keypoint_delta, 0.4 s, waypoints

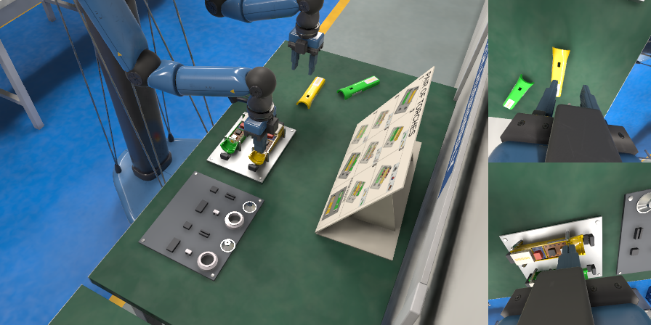R 26 884 827, 0 100 0, -48 0 -88, 1. L 168 839 1123, 0 100 0, -88 0 48, 46. Base. Camera 940, -2 75 66, 100 2 0

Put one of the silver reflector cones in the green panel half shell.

R500500500512500522488500478 L500500500500500500500500500 B500500500
